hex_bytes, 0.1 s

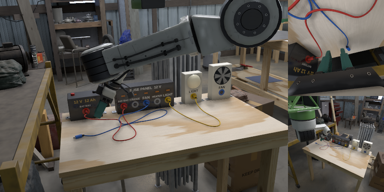R -209 418 1008, -49 87 -6, 12 0 -99, 28. Base. Camera 1318, -2 33 94, 100 5 0

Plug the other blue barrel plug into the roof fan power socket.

76586088A75F7FA6F2B27800800800
